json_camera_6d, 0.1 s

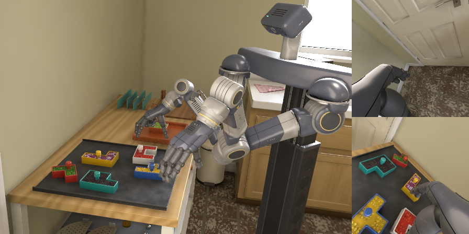R -98 75 1420, -9 94 31, -99 -7 -8, 96, tips 15 -12 123, 23 106 124, 6 106 125, -10 41 66, -21 39 60. L 16 139 915, -7 94 34, 83 -14 54, 96, tips 15 12 123, 21 -106 124, 4 -106 125, -13 -107 122, -28 -104 102. Base. Camera 721, 7 -94 -34
{"right": {"position": [-0.098, 0.075, 1.420], "rotation": [0.056, 0.319, -0.946, -0.994, -0.071, -0.083], "gripper": 0.096, "thumb": [0.015, -0.012, 0.123], "index": [0.023, 0.106, 0.124], "middle": [0.006, 0.106, 0.125], "ring": [-0.010, 0.041, 0.066], "little": [-0.021, 0.039, 0.060]}, "left": {"position": [0.016, 0.139, 0.915], "rotation": [-0.554, -0.322, 0.768, 0.829, -0.136, 0.542], "gripper": 0.096, "thumb": [0.015, 0.012, 0.123], "index": [0.021, -0.106, 0.124], "middle": [0.004, -0.106, 0.125], "ring": [-0.013, -0.107, 0.122], "little": [-0.028, -0.104, 0.102]}, "base": [0.000, 0.000, 0.000]}

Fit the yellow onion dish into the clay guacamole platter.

{"right": {"position": [-0.103, 0.076, 1.418], "rotation": [0.057, 0.308, -0.950, -0.994, -0.067, -0.082], "gripper": 0.096, "thumb": [0.015, -0.012, 0.123], "index": [0.023, 0.106, 0.124], "middle": [0.005, 0.106, 0.125], "ring": [-0.010, 0.041, 0.066], "little": [-0.020, 0.038, 0.060]}, "left": {"position": [0.015, 0.139, 0.915], "rotation": [-0.554, -0.322, 0.767, 0.829, -0.135, 0.542], "gripper": 0.096, "thumb": [0.015, 0.012, 0.123], "index": [0.021, -0.106, 0.124], "middle": [0.004, -0.106, 0.125], "ring": [-0.013, -0.107, 0.122], "little": [-0.028, -0.104, 0.102]}, "base": [0.000, 0.000, 0.000]}
